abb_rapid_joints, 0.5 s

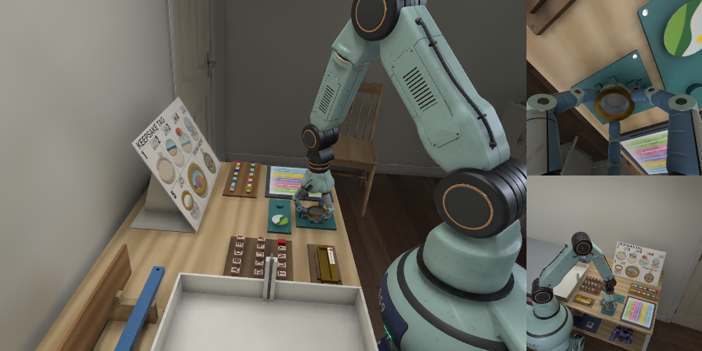R joints 54 35 122 0 22 7, 201 -341 23, -10 -3 -99, 49 -87 -3, 54, tips 0 -36 140, 30 18 139, -30 18 139. Torso joints 296. Base. Camera 359 504 601, 1 -88 -48, -100 -4 6
MoveAbsJ [53.6,34.5,122.0,-0.5,21.7,7.4], vmax, fine, tool0;
g_MoveTo 54.3;
Set_thumb [0.0,-36.0,139.8];
Set_index [29.8,17.7,139.1];
Set_middle [-29.9,17.9,139.0];
Set_torso [296.3];
Set_base [0.0,0.0,0.0];

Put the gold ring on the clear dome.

MoveAbsJ [56.1,34.8,124.2,15.0,16.7,-9.7], vmax, fine, tool0;
g_MoveTo 39.6;
Set_thumb [0.0,-35.0,139.5];
Set_index [25.9,17.5,138.1];
Set_middle [-25.4,16.7,138.0];
Set_base [-0.1,-0.2,0.0];
